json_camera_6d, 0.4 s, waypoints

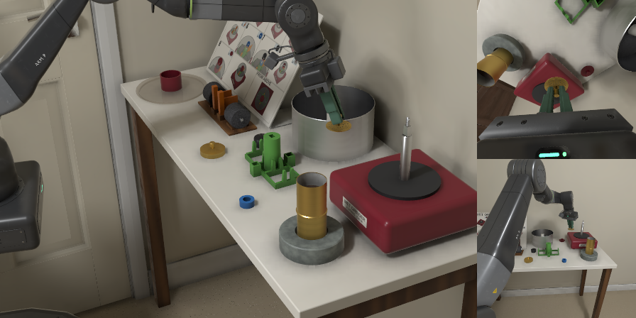R 194 -86 1568, 39 85 36, 29 -48 83, 11. Base. Camera 1683, -5 -87 -49
{"arm": {"position": [0.194, -0.086, 1.568], "rotation": [-0.876, 0.217, 0.430, 0.286, -0.483, 0.827], "gripper": 0.011}, "base": [0.000, 0.000, 0.000]}

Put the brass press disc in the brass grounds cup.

{"arm": {"position": [0.156, -0.057, 1.485], "rotation": [-0.884, 0.225, 0.410, 0.262, -0.487, 0.833], "gripper": 0.000}, "base": [0.000, 0.000, 0.000]}
